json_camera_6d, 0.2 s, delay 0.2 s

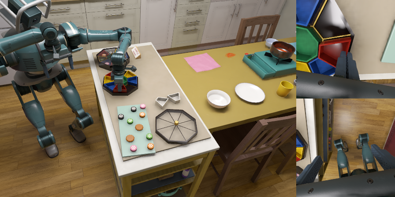R -428 -135 1086, -5 71 70, -78 40 -47, 110. L -166 -56 1308, -5 71 70, 5 70 -71, 2. Base. Camera 937, 5 -71 -70
{"right": {"position": [-0.428, -0.135, 1.086], "rotation": [0.620, 0.571, -0.539, -0.783, 0.404, -0.472], "gripper": 0.110}, "left": {"position": [-0.166, -0.056, 1.308], "rotation": [0.998, 0.001, 0.068, 0.048, 0.700, -0.712], "gripper": 0.002}, "base": [0.000, 0.000, 0.000]}

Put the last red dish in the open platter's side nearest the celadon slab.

{"right": {"position": [-0.428, -0.135, 1.086], "rotation": [0.619, 0.571, -0.539, -0.783, 0.404, -0.473], "gripper": 0.110}, "left": {"position": [-0.166, -0.050, 1.316], "rotation": [0.998, 0.001, 0.069, 0.049, 0.700, -0.713], "gripper": 0.000}, "base": [0.000, 0.000, 0.000]}
